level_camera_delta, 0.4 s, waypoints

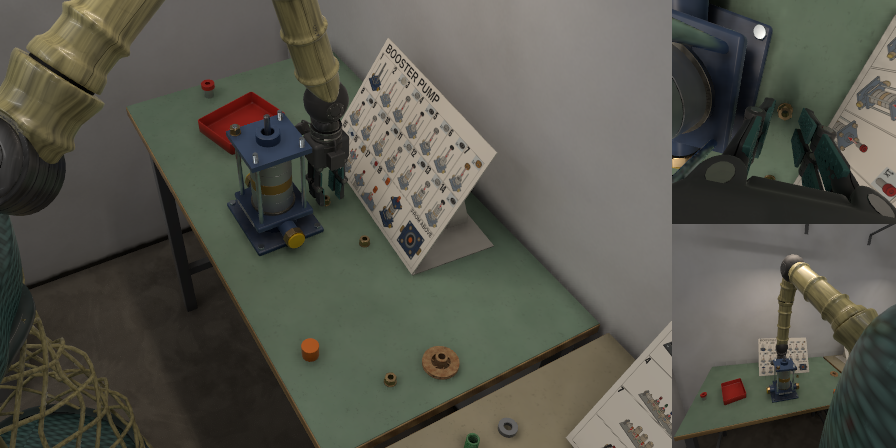R -17 1067 1149, 0 100 -1, 87 1 49, 34. Base. Camera 1112, 0 71 70, 100 0 0

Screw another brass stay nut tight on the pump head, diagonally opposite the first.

R497522505500500500499 B500500500
